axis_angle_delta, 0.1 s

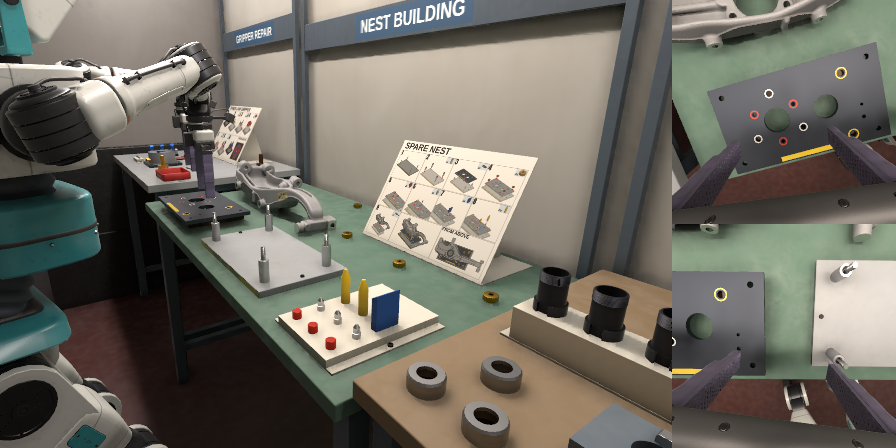R 495 94 120, 0 0 -100, -41 -91 0, 122. L 602 332 150, 0 0 -100, -40 -92 0, 122. Base. Camera -167 -946 384, 73 62 -30, 64 -76 0

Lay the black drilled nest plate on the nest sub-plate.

right position: 0.1 -0.1 0.0; rotation: 0.89 0.40 -0.22 0.2
left position: 0.1 -0.1 -0.1; rotation: 0.70 0.72 0.00 0.2
base: 2.2 0.0 2.1
